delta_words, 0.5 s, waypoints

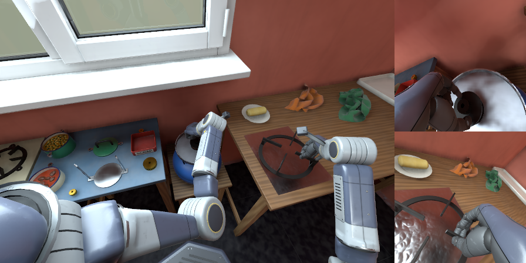R 401 524 340, -8 99 8, 59 -2 81, 0, tips 18 40 124, 21 54 122, 8 55 119, -12 60 122, -23 45 102. L -2 626 497, 1 100 -1, 65 -1 -76, 25, tips 15 -19 124, 15 -75 126, 7 -43 69, -10 -41 60, -21 -39 54. Base. Head 13 49. Camera 637, 0 75 66, 100 0 0

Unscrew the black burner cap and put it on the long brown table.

R up 1 tipaway 0t505532483i499484492m496487492r500500500l500501501 L left 1 up 1 cw 55 close 1t500500500i500500499m499499504r500500503l500500504 B500500500
